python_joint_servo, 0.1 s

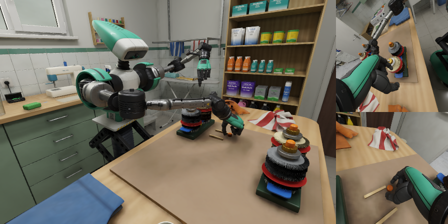R joints 96 17 -93 63 95 -45 20, 646 53 29, -15 26 -95, 87 50 0, 19, tips 15 23 124, 15 70 125, 6 44 74, -10 40 66, -21 39 60. L joints 128 72 -94 107 128 -79 -35, 432 220 228, 0 0 -100, -26 96 0, 28, tips 15 -17 124, 15 -76 125, 6 -44 74, -10 -41 66, -22 -39 60. Torso joints 216. Base. Camera 734 -709 413, -46 82 -35, 88 48 -3
right.servo_j([1.681, 0.296, -1.624, 1.097, 1.652, -0.787, 0.347])
right.gripper.move(0.019)
right.move_thumb(0.015, 0.023, 0.124)
right.move_index(0.015, 0.070, 0.125)
right.move_middle(0.006, 0.044, 0.074)
right.move_ring(-0.010, 0.040, 0.066)
right.move_little(-0.021, 0.039, 0.060)
left.servo_j([2.227, 1.260, -1.639, 1.876, 2.227, -1.384, -0.615])
left.gripper.move(0.028)
left.move_thumb(0.015, -0.017, 0.124)
left.move_index(0.015, -0.076, 0.125)
left.move_middle(0.006, -0.044, 0.074)
left.move_ring(-0.010, -0.041, 0.066)
left.move_little(-0.022, -0.039, 0.060)
torso.move(0.216)
base.move(0.000, 0.000, 0.000)

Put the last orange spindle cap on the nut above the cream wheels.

right.servo_j([1.676, 0.293, -1.624, 1.093, 1.650, -0.784, 0.344])
right.move_index(0.014, 0.070, 0.125)
right.move_middle(0.006, 0.044, 0.073)
right.move_little(-0.021, 0.039, 0.059)
left.move_middle(0.006, -0.044, 0.073)
left.move_little(-0.021, -0.039, 0.060)
